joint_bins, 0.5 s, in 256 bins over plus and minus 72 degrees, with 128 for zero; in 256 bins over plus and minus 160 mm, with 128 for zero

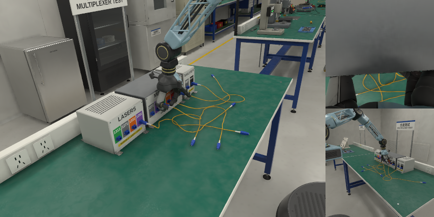R joints -22 65 -29 82 35 37 90, 851 25 57, 8 -9 -99, -33 -94 6, 21, tips 0 -24 157, 30 126 156, 0 20 159, -30 126 156. Torso joints 610. Camera 516 1005 585, 31 -83 -46, -95 -32 -7

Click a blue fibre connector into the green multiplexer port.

127 125 128 132 128 127 127 45 128 129 128 128 128 128 128 129 129 128 128 128 128
